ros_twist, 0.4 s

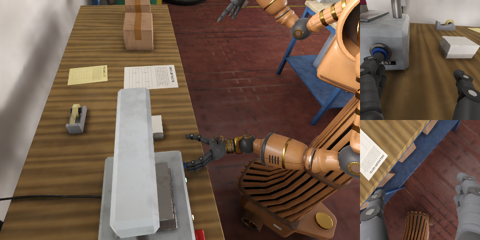R 683 -244 265, 38 16 -91, 4 -99 -16, 126, tips 0 -75 145, 23 74 147, 0 74 147, -23 74 147. L 402 470 42, 77 60 -24, 62 -79 0, 126, tips 0 74 145, 23 -72 146, 0 -72 146, -23 -72 146. Camera 163 910 807, 37 -54 -76, -80 -60 4

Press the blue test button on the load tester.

right_twist: {linear: {x: 0.000, y: 0.000, z: 0.000}, angular: {x: 0.00, y: 0.00, z: 0.00}}
right_gripper: {position: 0.126}
right_thumb: {thumb_x: 0.000, thumb_y: 0.000, thumb_z: 0.000}
right_index: {index_x: 0.000, index_y: 0.000, index_z: 0.000}
right_middle: {middle_x: 0.000, middle_y: 0.000, middle_z: 0.000}
right_ring: {ring_x: 0.000, ring_y: 0.000, ring_z: 0.000}
left_twist: {linear: {x: -0.082, y: -0.069, z: 0.023}, angular: {x: 0.00, y: 0.00, z: -0.06}}
left_gripper: {position: 0.126}
left_thumb: {thumb_x: 0.000, thumb_y: 0.003, thumb_z: 0.000}
left_index: {index_x: 0.000, index_y: -0.004, index_z: -0.001}
left_middle: {middle_x: 0.000, middle_y: -0.003, middle_z: 0.000}
left_ring: {ring_x: 0.000, ring_y: -0.003, ring_z: 0.000}
